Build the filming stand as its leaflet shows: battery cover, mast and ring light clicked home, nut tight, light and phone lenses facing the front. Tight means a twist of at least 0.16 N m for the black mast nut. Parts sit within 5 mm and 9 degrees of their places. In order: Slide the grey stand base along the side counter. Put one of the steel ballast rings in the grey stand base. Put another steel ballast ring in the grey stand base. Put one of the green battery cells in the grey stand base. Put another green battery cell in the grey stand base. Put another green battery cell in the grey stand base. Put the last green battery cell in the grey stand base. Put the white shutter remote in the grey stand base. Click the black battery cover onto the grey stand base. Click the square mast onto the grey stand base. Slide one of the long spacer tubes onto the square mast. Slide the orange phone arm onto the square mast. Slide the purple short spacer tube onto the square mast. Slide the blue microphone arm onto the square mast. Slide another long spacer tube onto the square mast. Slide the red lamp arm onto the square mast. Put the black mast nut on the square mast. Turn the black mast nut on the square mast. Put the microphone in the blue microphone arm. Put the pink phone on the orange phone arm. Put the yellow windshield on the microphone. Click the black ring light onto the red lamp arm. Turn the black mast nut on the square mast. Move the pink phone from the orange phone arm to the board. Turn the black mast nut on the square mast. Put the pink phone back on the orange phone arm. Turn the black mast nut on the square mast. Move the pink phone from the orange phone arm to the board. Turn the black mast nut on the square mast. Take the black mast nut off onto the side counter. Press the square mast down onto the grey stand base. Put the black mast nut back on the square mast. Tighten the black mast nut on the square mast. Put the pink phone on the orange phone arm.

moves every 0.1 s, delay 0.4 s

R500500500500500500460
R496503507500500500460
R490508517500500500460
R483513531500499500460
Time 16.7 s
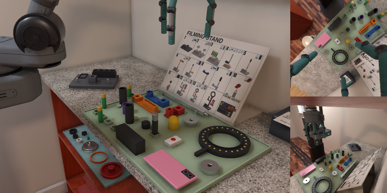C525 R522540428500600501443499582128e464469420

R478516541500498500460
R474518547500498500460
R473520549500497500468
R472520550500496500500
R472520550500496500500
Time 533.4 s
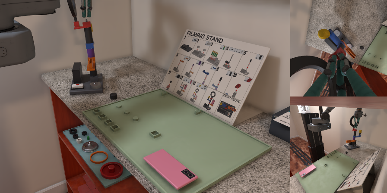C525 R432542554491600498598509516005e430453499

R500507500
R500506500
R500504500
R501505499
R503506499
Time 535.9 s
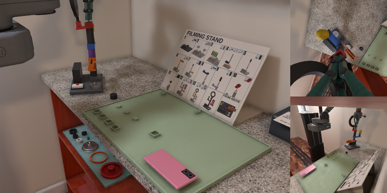C525 R434545552492600500598508516002e432453498

R503515499
R503513499
R503510499
R503506499
R502505500
R501503500
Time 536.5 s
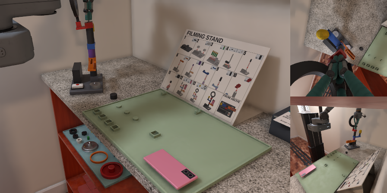C525 R434545552492600500598508516002e432453498

R500500500
R501496500
R500493500
R500492500
hold
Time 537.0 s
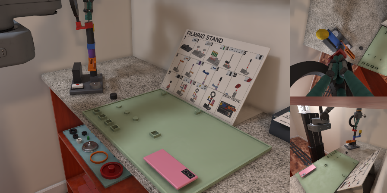C525 R434545552491600499598509516002e432453498

hold
hold
R507497491
R514494480
R520496467
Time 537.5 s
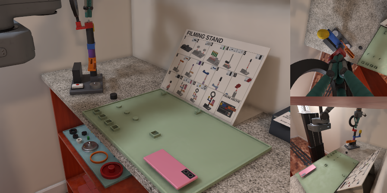C525 R434542552492600499598509516002e432452497

R524501459500500500540
R528511457500498501540
R530521459499496502540
R530534465499493502540
R529545472500490503500
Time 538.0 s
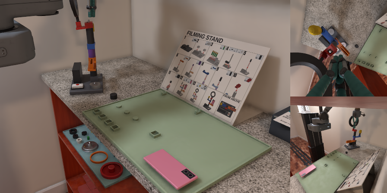C525 R442541539492600499598508516004e436447486

R526551478500488503500
R524554482501487503500
R520556485502487504500
R517557487502487504500
R513558489502488503500
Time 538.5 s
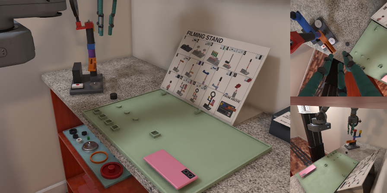C525 R459564521487599497594513533049e449451482

R509559491502489503500e523543512
R503557494502491502500e517544511
R499551496502493501500
R496540498502496500500
R496527500
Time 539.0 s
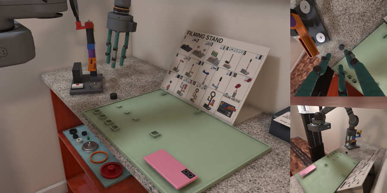C525 R466592515481598496584519552050e464471490

R498513501
hold
R500500500
hold
hold
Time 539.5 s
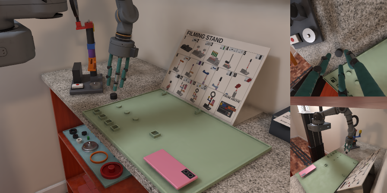C525 R465611514480598496579519558050e467486494

R499504501500499500500
R498509501
R497512501500499501500
R497514500
R497514499
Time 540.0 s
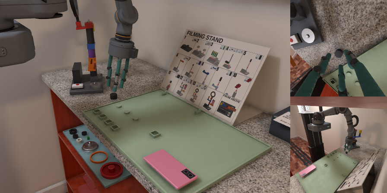C525 R465612514480598497579518558050e467486494

R498513499
R498510500
R498508500
R499505500
hold
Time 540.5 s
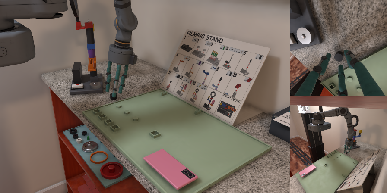C525 R463619514479598496579519559050e468493496

hold
R500501500500500500476
hold
hold
hold
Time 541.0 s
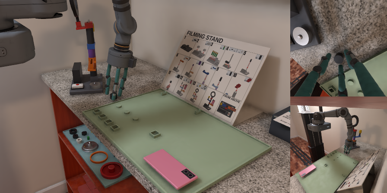C525 R463621514479598497579519559050e467494497

hold
hold
R500499500
R500496500
R500492500
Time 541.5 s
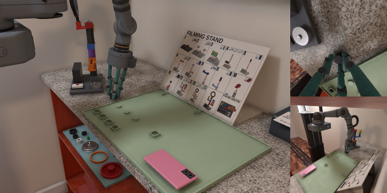C525 R463621514479598496579519559032e467494497

R500485500
R500481500
R500483500
R500489499
R500494500
